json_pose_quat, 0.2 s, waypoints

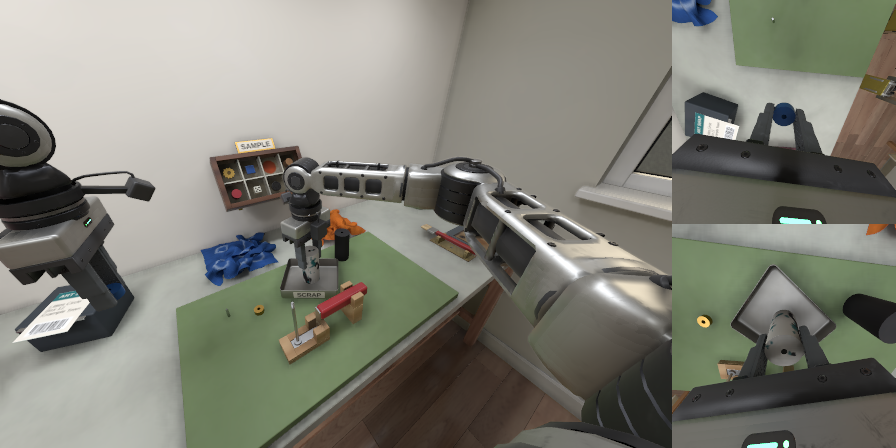R 525 -198 916, -1 0 -100, 41 -91 0, 42. L 470 128 1027, 0 0 -100, -100 5 0, 28. Base. Camera 119 -44 1270, 75 -42 -51, -49 -87 0
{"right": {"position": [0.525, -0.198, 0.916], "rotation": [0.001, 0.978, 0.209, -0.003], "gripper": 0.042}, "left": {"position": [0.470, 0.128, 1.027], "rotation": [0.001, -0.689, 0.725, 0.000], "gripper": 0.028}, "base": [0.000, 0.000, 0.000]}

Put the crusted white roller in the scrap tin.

{"right": {"position": [0.525, -0.198, 0.911], "rotation": [0.001, 0.978, 0.209, -0.002], "gripper": 0.036}, "left": {"gripper": 0.022}}
